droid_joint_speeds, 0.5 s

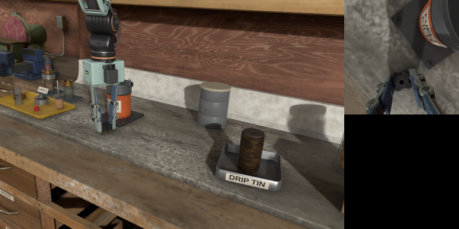R joints -19 45 16 97 -18 40 -50, 476 265 27, 0 0 -100, 100 7 0, 30. Torso joints 411. Base. Camera 197 -452 342, 55 76 -35, 82 -57 6

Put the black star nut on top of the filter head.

[0.15, -0.19, 0.21, -0.03, -0.04, 0.26, -0.48, 1.00, 0.000, 0.000, 0.000, 0.000]
